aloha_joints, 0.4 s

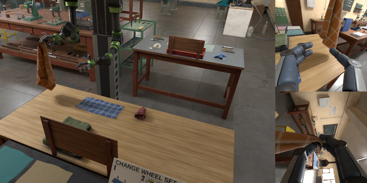R joints -33 18 108 -43 -95 45, 658 -86 1290, 87 -49 1, -1 1 100, 0, tips 0 -3 145, 12 3 148, -12 4 147. L joints 9 -16 99 84 -79 0, 498 90 1040, 85 -50 -17, -50 -86 0, 45, tips 0 31 145, 12 -30 146, -12 -30 147. Torso joints 788. Base. Camera 1829 1107 1832, -80 -29 -53, -36 93 3
[0.153, -0.287, 1.729, 1.464, -1.372, 0.004, 0.35, 0.000, 0.031, 0.145, 0.012, -0.030, 0.146, -0.012, -0.030, 0.147, -0.569, 0.319, 1.887, -0.756, -1.652, 0.793, 0.00, 0.000, -0.003, 0.145, 0.012, 0.003, 0.148, -0.012, 0.004, 0.147, 0.788, 0.000, 0.000, 0.000]

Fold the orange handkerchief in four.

[0.153, -0.287, 1.729, 1.464, -1.372, 0.004, 0.35, 0.000, 0.031, 0.145, 0.012, -0.030, 0.146, -0.012, -0.030, 0.147, -0.569, 0.320, 1.886, -0.756, -1.652, 0.794, 0.00, 0.000, 0.025, 0.127, 0.012, -0.022, 0.133, -0.012, -0.020, 0.133, 0.788, 0.000, 0.000, 0.000]
